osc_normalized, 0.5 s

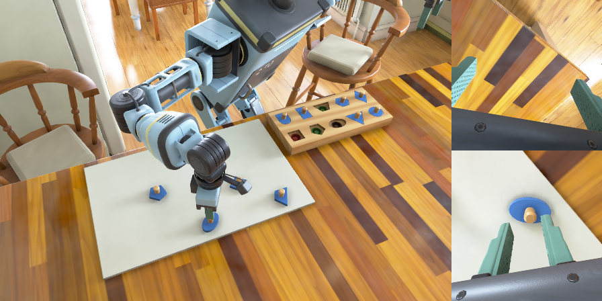R 380 -595 80, 0 0 -100, 57 -82 0, 33. L 463 400 245, 0 0 -100, 0 100 0, 110. Base. Camera 748 -935 853, -46 49 -74, 73 68 0

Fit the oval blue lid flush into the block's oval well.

[-0.006, -0.035, -0.049, 0.010, 0.001, 0.033, 0.40, 0.000, 0.000, 0.000, 0.000, 0.000, 0.000, -1.00, 0.000, 0.000, 0.000]
